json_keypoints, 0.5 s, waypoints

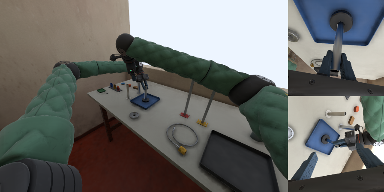R 624 431 1129, 58 33 -75, 51 56 65, 90. L 808 439 949, -22 -52 -83, 92 -40 0, 19. Camera 141 55 1289, 75 45 -47, 52 -86 0
{"right": {"points": [553.9, 391.5, 1218.9, 595.4, 399.8, 1093.9, 651.7, 461.6, 1164.8]}, "left": {"points": [834.8, 501.5, 1048.0, 826.0, 431.7, 948.8, 790.2, 447.3, 948.7]}}

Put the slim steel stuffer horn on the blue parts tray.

{"right": {"points": [554.1, 391.4, 1218.4, 596.3, 399.7, 1093.7, 651.7, 462.1, 1164.7]}, "left": {"points": [835.0, 502.0, 1053.0, 845.0, 424.0, 953.9, 771.6, 456.1, 953.6]}}
